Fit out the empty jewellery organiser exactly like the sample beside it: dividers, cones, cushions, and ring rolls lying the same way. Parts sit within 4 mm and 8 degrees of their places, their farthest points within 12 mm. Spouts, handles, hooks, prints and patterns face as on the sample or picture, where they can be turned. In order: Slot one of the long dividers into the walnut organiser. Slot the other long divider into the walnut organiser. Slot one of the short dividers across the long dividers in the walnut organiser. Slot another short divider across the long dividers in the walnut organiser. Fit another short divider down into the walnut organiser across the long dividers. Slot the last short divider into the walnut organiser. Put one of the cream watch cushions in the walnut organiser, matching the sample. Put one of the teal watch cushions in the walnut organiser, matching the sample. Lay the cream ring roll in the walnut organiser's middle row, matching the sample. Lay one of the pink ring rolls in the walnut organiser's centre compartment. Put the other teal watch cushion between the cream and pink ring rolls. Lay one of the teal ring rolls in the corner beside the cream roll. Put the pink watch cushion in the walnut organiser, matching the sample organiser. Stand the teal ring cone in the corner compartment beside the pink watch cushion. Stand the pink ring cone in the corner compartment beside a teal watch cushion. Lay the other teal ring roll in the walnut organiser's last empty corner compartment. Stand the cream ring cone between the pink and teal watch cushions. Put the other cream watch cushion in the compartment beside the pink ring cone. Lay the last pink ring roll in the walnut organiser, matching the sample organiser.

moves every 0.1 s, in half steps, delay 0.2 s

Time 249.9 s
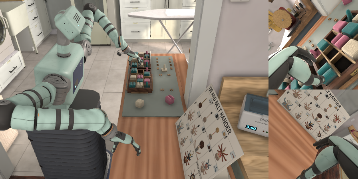C535 R485675395500600500600500492080t513490603i518589604m503590605e393610378 L496687599501600501400501503038t513487605i518436605m504435605e422597628

L604502529499494498500t500496500i500505500m500505500
L601506532499492498500t500498500i500502500m500501500
L600508526500494500500t500494499i500503499m500502499
L600508518500496500500t499500500i500501500m500501500
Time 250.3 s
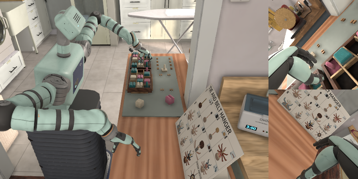C535 R485675395500600500600500492080t513490603i518589604m503590605e393610378 L514684602501600501400501501033t513484605i518438605m504438605e430620637

L599506516502496499500t500496500i500503500m500502500
L586508514502496499500t500501500i500499500m500501500
L568512512501494497500i500499500
L541514509t500501500
